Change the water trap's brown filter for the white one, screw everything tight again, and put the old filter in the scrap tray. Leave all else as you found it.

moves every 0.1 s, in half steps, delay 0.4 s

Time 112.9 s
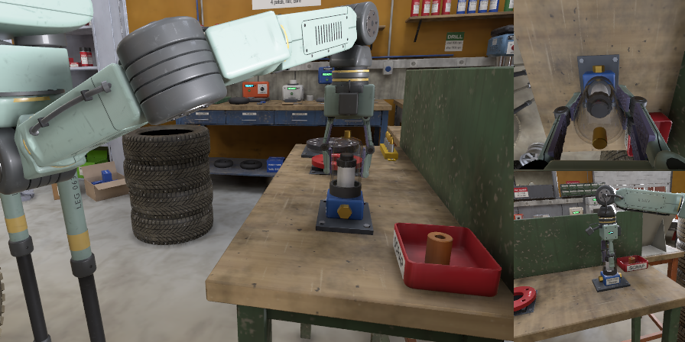C515 R536540412500600500589500455056e471495351

R498502501500600500500
R498502501500602500500e499502498
R498502501500600500500e503508497
R498502501500598500500
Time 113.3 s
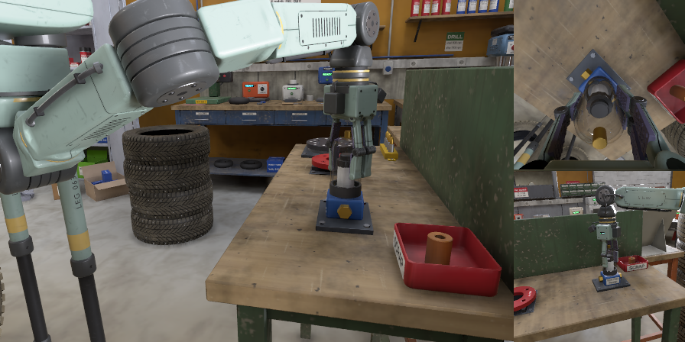C515 R536540412500600500535500406056e470492351

R496502501500600500500e500500500
R497502503500598500500e501508498
R499502502500592500500
R499502502502580499500
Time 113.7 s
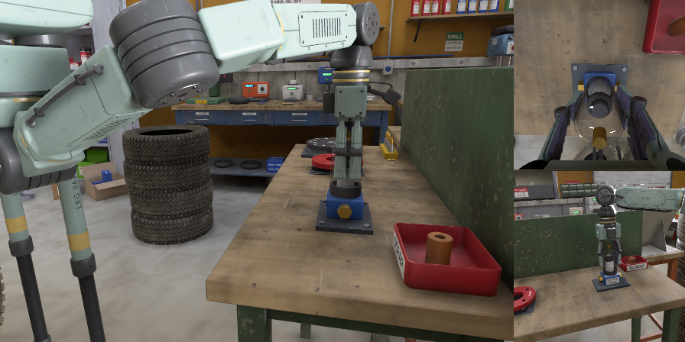C515 R536540411500600500462500408056e470491351

R499502502502570499500e501508496
R499502502500560500500e505516497
R499502502502548499500
R499502502502540499500
